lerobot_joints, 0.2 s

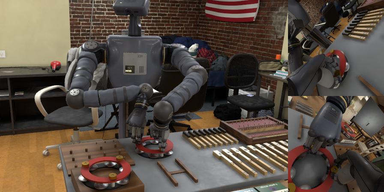R joints 58 12 -84 109 24 -114 108, 453 3 46, 0 0 -100, 90 -43 0, 17, tips 14 30 124, 23 61 125, 6 63 125, -10 43 56, -22 42 51. L joints 82 9 -102 50 115 -105 -143, 530 96 47, 0 0 -100, 100 -7 0, 17, tips 16 -31 124, 24 -62 125, 6 -63 125, -10 -43 55, -22 -42 51. Torso joints 673. Base. Camera 1655 -98 584, -96 9 -27, 9 100 3
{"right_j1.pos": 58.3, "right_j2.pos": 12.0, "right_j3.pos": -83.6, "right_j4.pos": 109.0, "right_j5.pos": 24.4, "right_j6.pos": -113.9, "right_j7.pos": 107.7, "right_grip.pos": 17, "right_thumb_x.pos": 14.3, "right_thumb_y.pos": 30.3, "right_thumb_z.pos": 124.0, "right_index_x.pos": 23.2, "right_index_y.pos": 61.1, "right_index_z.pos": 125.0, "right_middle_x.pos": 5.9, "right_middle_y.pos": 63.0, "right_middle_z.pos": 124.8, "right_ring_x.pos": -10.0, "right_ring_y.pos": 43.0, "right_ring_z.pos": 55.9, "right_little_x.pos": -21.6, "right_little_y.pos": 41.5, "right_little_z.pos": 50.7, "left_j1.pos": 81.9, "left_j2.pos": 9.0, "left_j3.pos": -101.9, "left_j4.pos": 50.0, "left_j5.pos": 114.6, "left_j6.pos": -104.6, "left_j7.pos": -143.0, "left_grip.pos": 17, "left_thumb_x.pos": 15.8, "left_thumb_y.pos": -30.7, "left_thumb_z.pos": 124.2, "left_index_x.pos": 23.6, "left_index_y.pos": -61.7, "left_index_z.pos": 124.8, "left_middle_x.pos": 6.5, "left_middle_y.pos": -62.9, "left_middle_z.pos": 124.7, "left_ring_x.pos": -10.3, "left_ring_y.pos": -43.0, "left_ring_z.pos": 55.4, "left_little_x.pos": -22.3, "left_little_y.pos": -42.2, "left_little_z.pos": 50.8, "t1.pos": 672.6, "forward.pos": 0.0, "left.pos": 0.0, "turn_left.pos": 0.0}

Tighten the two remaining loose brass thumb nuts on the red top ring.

{"right_j1.pos": 58.9, "right_j2.pos": 13.3, "right_j3.pos": -84.3, "right_j4.pos": 110.6, "right_j5.pos": 24.5, "right_j6.pos": -111.3, "right_j7.pos": 104.8, "right_grip.pos": 17, "right_thumb_x.pos": 13.8, "right_thumb_y.pos": 29.3, "right_thumb_z.pos": 124.0, "right_index_x.pos": 23.2, "right_index_y.pos": 61.2, "right_index_z.pos": 125.0, "right_middle_x.pos": 5.9, "right_middle_y.pos": 63.1, "right_middle_z.pos": 124.8, "right_ring_x.pos": -10.1, "right_ring_y.pos": 43.3, "right_ring_z.pos": 55.7, "right_little_x.pos": -21.0, "right_little_y.pos": 40.7, "right_little_z.pos": 51.5, "left_j1.pos": 81.6, "left_j2.pos": 10.2, "left_j3.pos": -100.9, "left_j4.pos": 50.9, "left_j5.pos": 115.5, "left_j6.pos": -103.4, "left_j7.pos": -139.0, "left_grip.pos": 17, "left_thumb_x.pos": 16.3, "left_thumb_y.pos": -29.7, "left_thumb_z.pos": 124.2, "left_index_x.pos": 23.2, "left_index_y.pos": -62.2, "left_index_z.pos": 124.8, "left_middle_x.pos": 6.5, "left_middle_y.pos": -63.0, "left_middle_z.pos": 124.8, "left_ring_x.pos": -10.5, "left_ring_y.pos": -43.2, "left_ring_z.pos": 55.2, "left_little_x.pos": -21.6, "left_little_y.pos": -41.7, "left_little_z.pos": 51.1, "t1.pos": 672.7, "forward.pos": 0.0, "left.pos": -0.1, "turn_left.pos": 0.0}
